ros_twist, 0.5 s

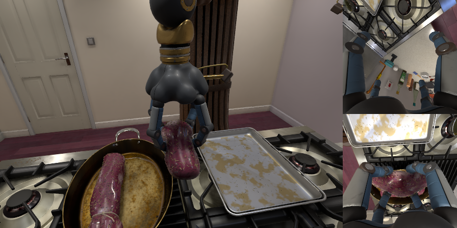R 721 -454 201, 0 0 -100, 58 -82 0, 60, tips 0 -39 177, 40 -4 177, -3 41 177, -37 4 177. L 770 107 365, 41 -7 -91, -91 7 -41, 195, tips 0 110 179, 110 0 179, 0 -110 179, -110 0 179. Camera 1080 -557 448, -87 22 -44, 26 96 -4

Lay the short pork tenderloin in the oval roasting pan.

right_twist: {linear: {x: -0.024, y: -0.184, z: -0.081}, angular: {x: 0.00, y: 0.00, z: 0.06}}
right_gripper: {position: 0.044}
right_thumb: {thumb_x: 0.000, thumb_y: 0.000, thumb_z: 0.000}
right_index: {index_x: 0.000, index_y: 0.000, index_z: 0.000}
right_middle: {middle_x: 0.000, middle_y: 0.000, middle_z: 0.000}
right_ring: {ring_x: 0.000, ring_y: 0.000, ring_z: 0.000}
left_twist: {linear: {x: 0.000, y: -0.002, z: 0.000}, angular: {x: 0.00, y: 0.00, z: 0.00}}
left_gripper: {position: 0.195}
left_thumb: {thumb_x: 0.000, thumb_y: 0.000, thumb_z: 0.000}
left_index: {index_x: 0.000, index_y: 0.000, index_z: 0.000}
left_middle: {middle_x: 0.000, middle_y: 0.000, middle_z: 0.000}
left_ring: {ring_x: 0.000, ring_y: 0.000, ring_z: 0.000}
